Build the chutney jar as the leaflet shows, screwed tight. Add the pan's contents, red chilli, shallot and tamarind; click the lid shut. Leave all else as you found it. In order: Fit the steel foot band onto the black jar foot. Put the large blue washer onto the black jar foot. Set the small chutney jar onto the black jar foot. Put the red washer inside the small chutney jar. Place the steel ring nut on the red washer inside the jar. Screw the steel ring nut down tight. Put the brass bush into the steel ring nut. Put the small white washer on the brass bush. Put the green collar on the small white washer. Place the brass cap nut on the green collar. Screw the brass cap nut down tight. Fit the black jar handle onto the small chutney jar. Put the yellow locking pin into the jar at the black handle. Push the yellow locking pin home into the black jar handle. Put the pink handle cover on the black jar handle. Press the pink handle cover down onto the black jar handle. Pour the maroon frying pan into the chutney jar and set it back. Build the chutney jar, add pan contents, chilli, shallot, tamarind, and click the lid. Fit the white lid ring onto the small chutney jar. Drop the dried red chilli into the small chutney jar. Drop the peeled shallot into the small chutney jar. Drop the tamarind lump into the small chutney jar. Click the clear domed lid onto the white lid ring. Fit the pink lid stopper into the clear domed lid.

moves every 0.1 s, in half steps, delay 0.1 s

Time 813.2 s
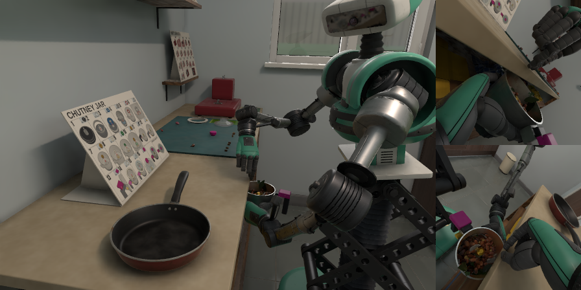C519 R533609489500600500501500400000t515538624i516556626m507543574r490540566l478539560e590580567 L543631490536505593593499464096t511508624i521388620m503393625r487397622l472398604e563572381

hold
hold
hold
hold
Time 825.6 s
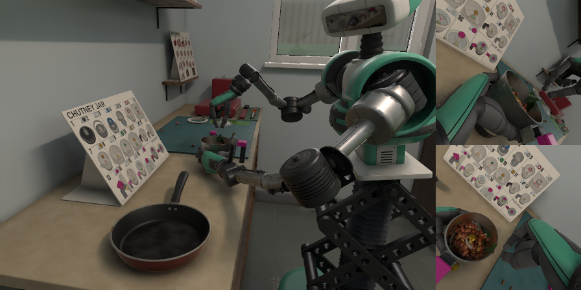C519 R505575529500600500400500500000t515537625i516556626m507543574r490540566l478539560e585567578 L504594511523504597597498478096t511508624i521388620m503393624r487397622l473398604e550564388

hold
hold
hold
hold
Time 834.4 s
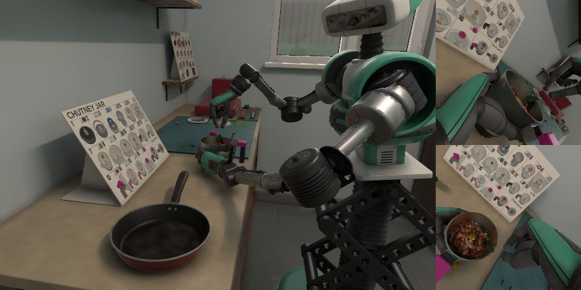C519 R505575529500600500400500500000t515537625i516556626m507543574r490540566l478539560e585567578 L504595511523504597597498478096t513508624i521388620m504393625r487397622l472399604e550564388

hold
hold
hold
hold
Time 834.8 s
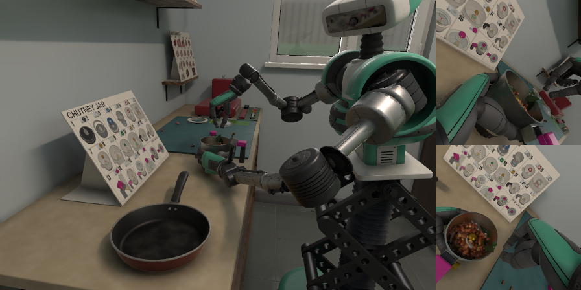C519 R505575529500600500400500500000t515537625i516556626m507543574r490540566l478539560e585567578 L504595511523504597597498478096t513508624i521388620m504393625r487397622l472399604e550564388

hold
hold
hold
hold
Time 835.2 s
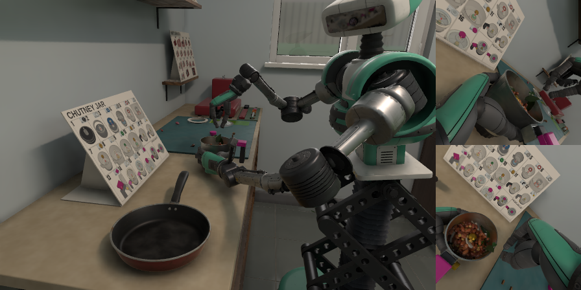C519 R505575529500600500400500500000t515537625i516556626m507543574r490540566l478539560e585567578 L504595511523504597597498478096t513508624i521388620m504393625r487397622l472399604e550564388

hold
hold
hold
hold
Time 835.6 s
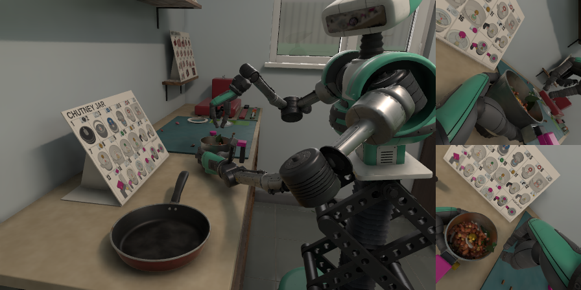C519 R505575529500600500400500500000t515537625i516556626m507543574r490540566l478539560e585567578 L504595511523504597597498478096t513508624i521388620m504393625r487397622l472399604e550564388

hold
hold
hold
hold
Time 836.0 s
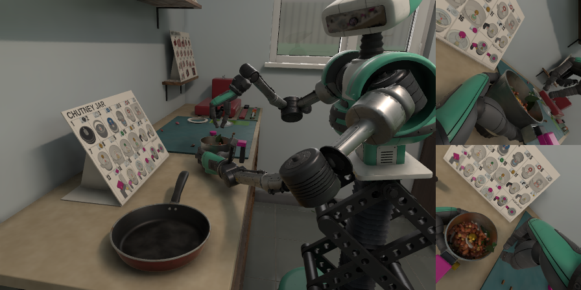C519 R505575529500600500400500500000t515537625i516556626m507543574r490540566l478539560e585567578 L504595511523504597597498478096t513508624i521388620m504393625r487397622l472399604e550564388

hold
R498508500500504500500 L502498500
R494518502500508500500
R492526503500510500500
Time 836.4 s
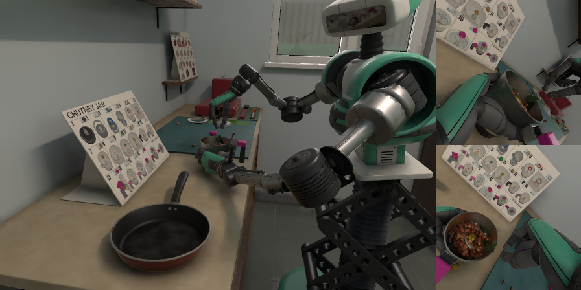C519 R505576529500600500400500502000t515537625i516556626m507543574r490540566l478539560e585568578 L504595511522504597597498478096t513508624i521388620m504393624r487397622l472399604e550564388

R494526500500510502500
R496522494500508502500
R497514488
R499506486500502500500
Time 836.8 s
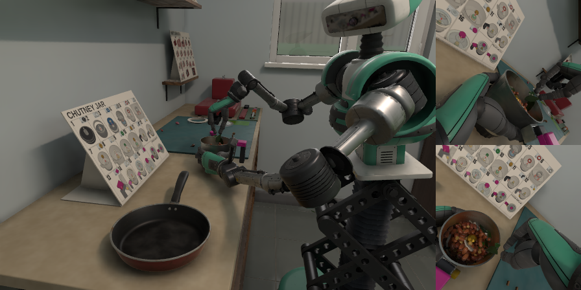C519 R503581528500600500400500508000t515537625i516556626m507543574r490540566l478539560e586570576 L504595511522504597597498478096t513508624i521388620m504393624r487397622l472399604e550564388

R499504484
R499502484
R501500486
R501502486
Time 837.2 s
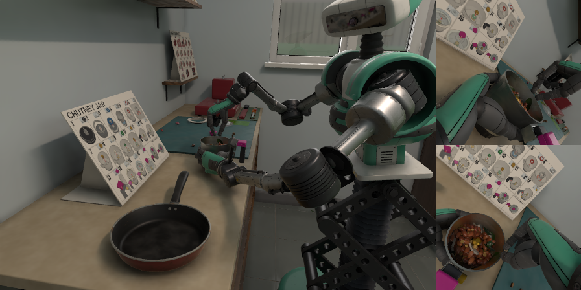C519 R503582525500600500400500509000t515537625i516556626m507543574r490540566l478539560e585571574 L504595511522504597597498478096t513508624i521388620m504393624r487397622l472399604e550564388

R501506482t500501499i500499499
R500510480 L502498504500500500500
R500514478
R500510474t502501500i501497499
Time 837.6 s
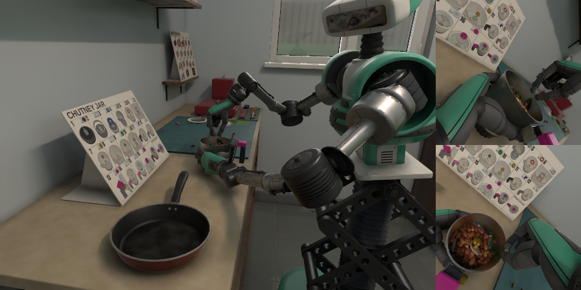C519 R502582524499600501400499510000t514537624i516558626m507543574r490540566l478539560e584571573 L504595510521504598598498479096t513508624i521388620m504393624r487397622l472399604e550564388

R502506470
R502494474t502505499i501492498m500500499r500500499l501500499
R502482480t503510497i502487496m500500497r500500497l501500497
R503472486t503512496i503484494
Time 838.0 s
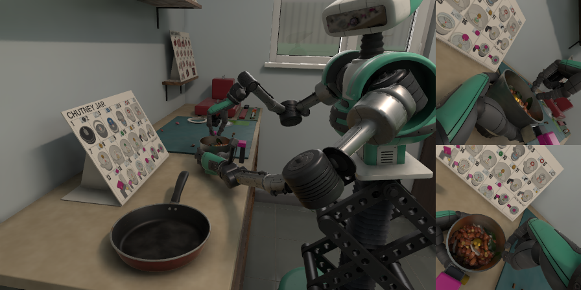C519 R502581522500600502401499510000t513539624i515560626m507544573r490540566l479539559e582571572 L503595509521504598598499479096t513508624i521388620m504394624r487397622l472399604e551564387

R503468492t503509497i503485495m500500497r500500497l501500497
R503478494t502502499i502489496m500500497r500500497l501500498
Rt500492503i500500501m500500502r500500502l500500502
Ri499502501m500500505r500501503l500500502
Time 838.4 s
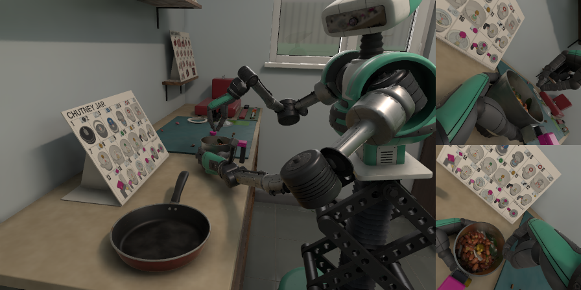C519 R502576521500600500400500509000t515544622i517554625m507544569r490540562l479539556e580569571 L504595511522504597598498478096t514508624i522389620m503394624r487397622l472399604e550565388

hold
Rr500500502l500500502
hold
hold
